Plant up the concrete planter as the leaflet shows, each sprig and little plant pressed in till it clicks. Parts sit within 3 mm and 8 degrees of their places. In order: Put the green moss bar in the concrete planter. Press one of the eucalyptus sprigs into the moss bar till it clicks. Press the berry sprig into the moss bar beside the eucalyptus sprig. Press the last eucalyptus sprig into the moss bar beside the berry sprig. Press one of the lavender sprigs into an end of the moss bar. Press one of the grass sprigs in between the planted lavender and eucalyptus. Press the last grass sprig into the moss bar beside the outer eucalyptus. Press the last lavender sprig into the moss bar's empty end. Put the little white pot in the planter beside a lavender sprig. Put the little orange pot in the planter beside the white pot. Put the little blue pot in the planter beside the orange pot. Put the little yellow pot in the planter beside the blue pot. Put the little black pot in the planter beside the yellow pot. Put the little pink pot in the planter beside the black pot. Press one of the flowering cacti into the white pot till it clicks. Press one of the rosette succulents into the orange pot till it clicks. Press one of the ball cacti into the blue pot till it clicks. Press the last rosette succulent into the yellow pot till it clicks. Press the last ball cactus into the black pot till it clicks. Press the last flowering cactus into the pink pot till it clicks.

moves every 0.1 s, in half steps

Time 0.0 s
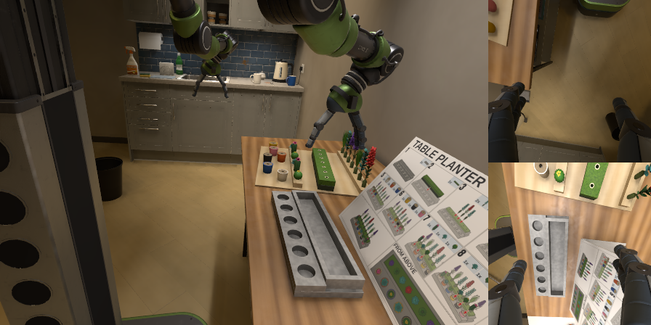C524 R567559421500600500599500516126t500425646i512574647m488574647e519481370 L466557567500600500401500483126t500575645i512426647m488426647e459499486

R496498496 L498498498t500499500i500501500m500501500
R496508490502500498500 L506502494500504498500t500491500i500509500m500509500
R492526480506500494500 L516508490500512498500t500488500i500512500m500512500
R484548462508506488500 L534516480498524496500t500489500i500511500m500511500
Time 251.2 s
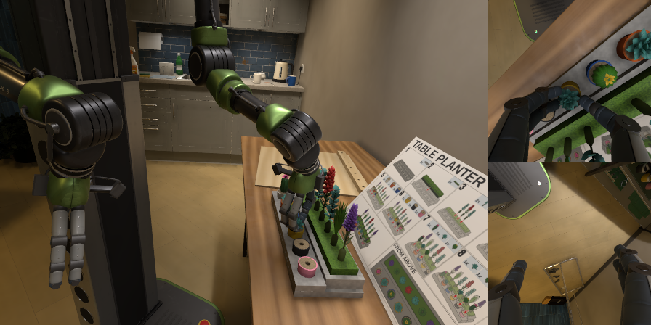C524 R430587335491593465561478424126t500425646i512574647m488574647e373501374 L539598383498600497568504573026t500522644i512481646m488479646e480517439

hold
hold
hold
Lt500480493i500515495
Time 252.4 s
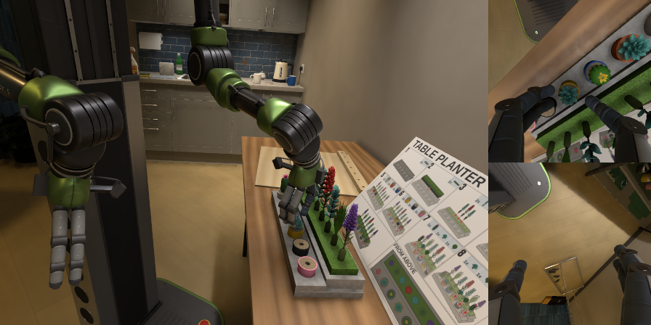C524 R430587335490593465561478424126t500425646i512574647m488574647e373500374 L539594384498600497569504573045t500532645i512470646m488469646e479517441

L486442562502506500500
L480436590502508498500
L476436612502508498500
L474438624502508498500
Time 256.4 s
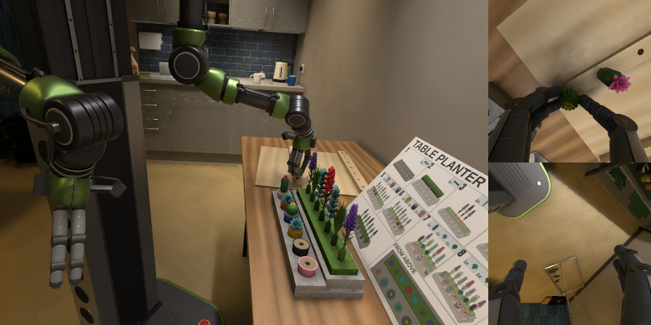C524 R430587335490593465561478424126t500425646i512574647m488574647e373500374 L556601465500600500569500573023t500521645i512480646m488481647e463517450

L500464500t500478491i500516494m500513495
Lt500484494i500513496m500511496
L500492500i500514495m500512496
hold
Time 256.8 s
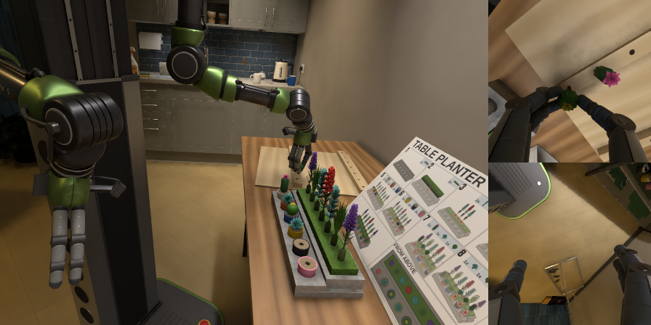C524 R430587335490593465561478424126t500425646i512574647m488574647e373500374 L556598465500600500569500573020t500518644i512481646m488481646e462517450

Lt500485494m500513495
Lt500484494i500515495
L494492492500502500500m500514495
L486478478500508500500t500483493i500516494
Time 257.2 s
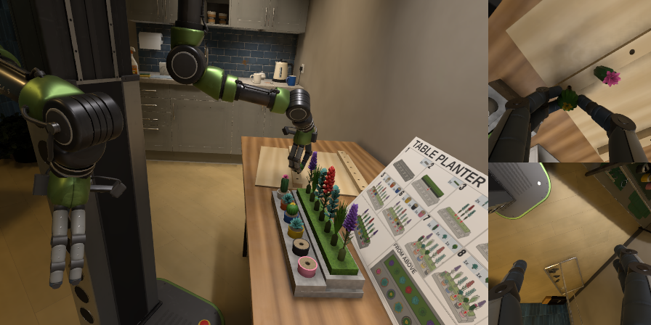C524 R430587335490593465561478424126t500425646i512574647m488574647e373500374 L556597464500600500569500572020t500518644i512481646m488481646e462517450

L472458458500516502500
L458438438498524504500m500515495
L448422422498532504500t500482493i500517494
L442414414498538504500t500480491i500518493m500517493
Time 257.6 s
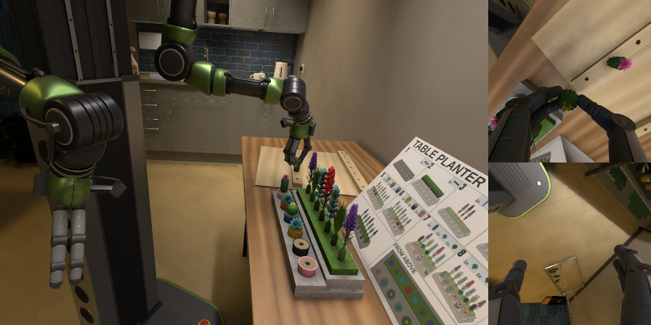C524 R430587335490593465561478424126t500425646i512574647m488574647e373500374 L550587454498600500578501562019t500518644i512481646m488482646e454516452

L440412410498542504500
L440412408498544504500
L444418408498546504500
L450428408498548504500
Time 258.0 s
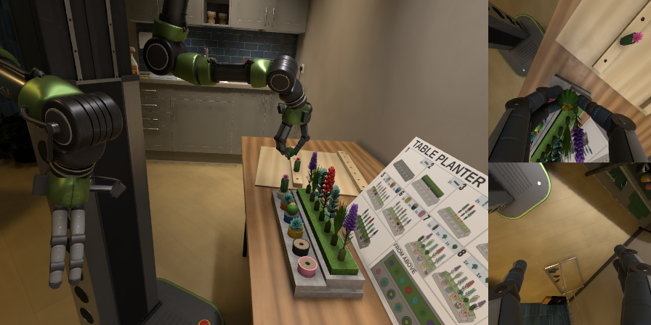C524 R430587335490593465561478424126t500425646i512574647m488574647e373500374 L540573439497600501591503541019t500518644i512481646m488482646e445514459

L458440406498550504500
L466450404498550504500
L474460400498550504500
L480470396498548504500
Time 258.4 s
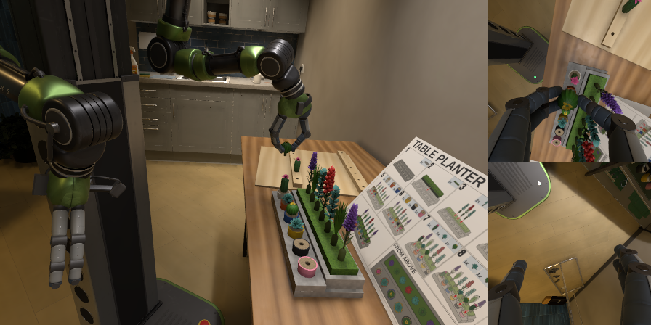C524 R430587335491593465561478424126t500425646i512574647m488574647e373500374 L535565424495600502599504514019t500518644i512481646m488482646e446513465

L488480388496548504500
L494490380496548504500
L502502372496548504500
L509514366498544504500
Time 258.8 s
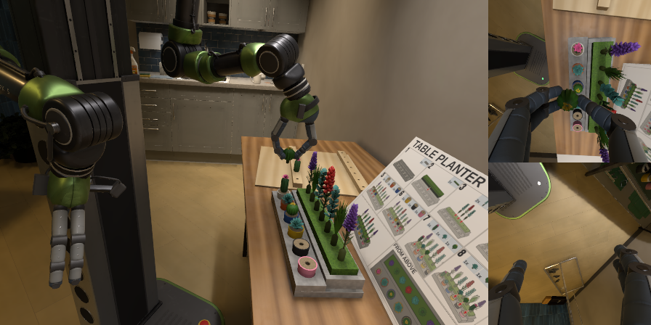C524 R430587335491593465561478424126t500425646i512574647m488574647e373500374 L534564404494600502599506487019t500518644i512481646m488482646e456515465

L515528364498540502500
L517538364498536500500
L519552370498534500500
L520564376498530500500
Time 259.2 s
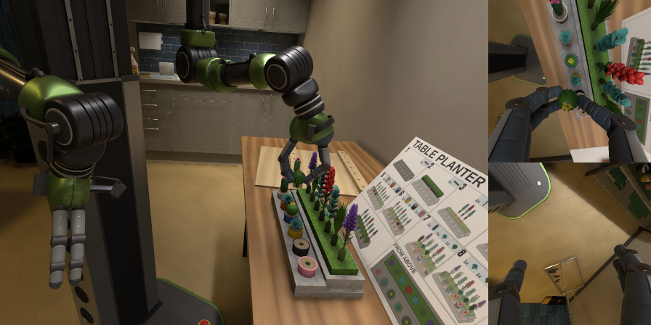C524 R430587335490593465561478424126t500425646i512574647m488574647e373500374 L537571383494600503594507467019t500518644i512481646m488482646e468518455

L518580392498524500500
L514594410498518500500
L510596438498512500500
L506586464
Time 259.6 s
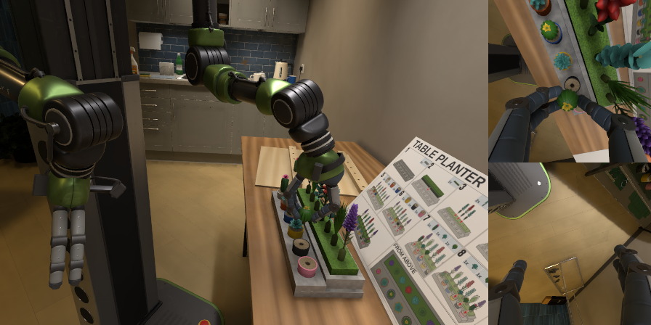C524 R430587335490593465561478424126t500425646i512574647m488574647e373500374 L539585369494600504590507458019t500518644i512481646m488482646e476518444

L502562486
L500536496
hold
hold
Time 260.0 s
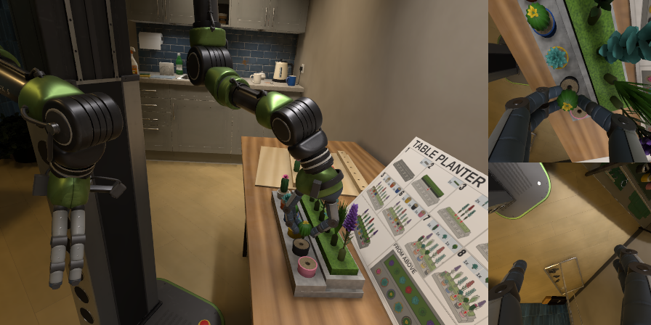C524 R430587335490593465561478424126t500425646i512574647m488574647e373500374 L540591367494600503590507457019t500518644i512481646m488482646e478517442

hold
hold
L500502502
L500506502t500481492i500519492
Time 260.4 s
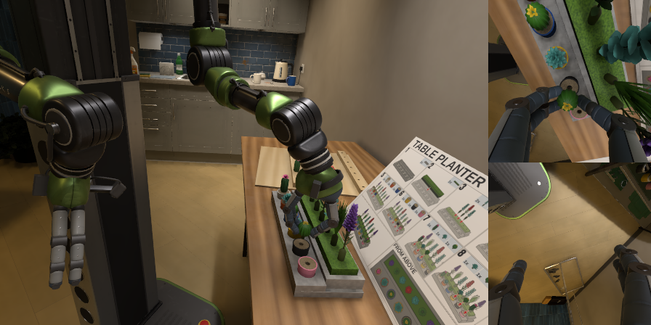C524 R430587335490593465561478424126t500425646i512574647m488574647e373500374 L540592367494600503590507457019t500518644i512481646m488482646e478517442

L500508502
L500510502
L500510504
L500512504
